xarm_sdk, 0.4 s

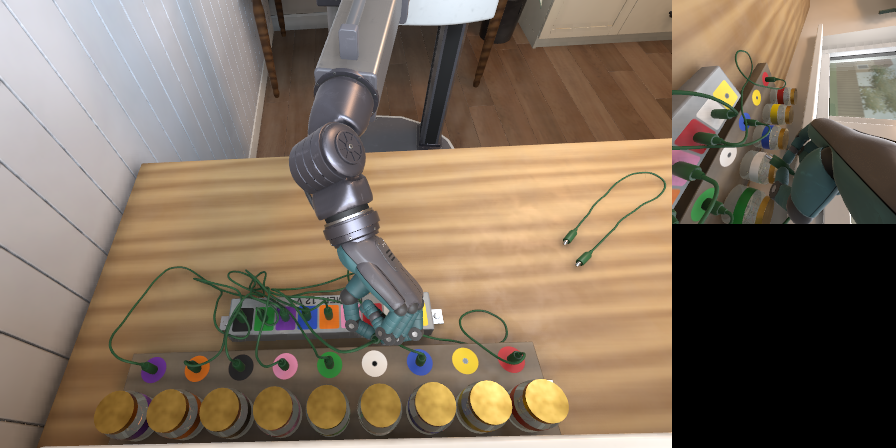R 895 -10 122, 69 -20 -69, 29 96 1, 0, tips 19 37 104, 19 58 104, 7 33 70, -8 29 64, -17 31 56. Base. Camera 1026 -17 582, -55 -11 -83, -12 99 -5
arm.set_servo_cartesian([894.6, -9.7, 121.8, 179.4, 46.1, 162.8])
arm.set_gripper_position(0)
arm.move_thumb(18.6, 36.8, 103.8)
arm.move_index(19.0, 57.6, 103.8)
arm.move_middle(6.7, 32.5, 69.6)
arm.move_ring(-7.9, 28.6, 63.7)
arm.move_little(-17.0, 31.1, 56.1)
base.move(0.0, 0.0, 0.0)

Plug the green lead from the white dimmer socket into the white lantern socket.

arm.set_servo_cartesian([903.2, -7.6, 88.2, 179.3, 48.7, 172.0])
arm.move_thumb(19.3, 48.8, 95.2)
arm.move_index(21.5, 46.4, 97.0)
arm.move_middle(6.7, 32.9, 69.1)
arm.move_ring(-8.2, 28.8, 62.3)
arm.move_little(-16.6, 31.3, 57.2)
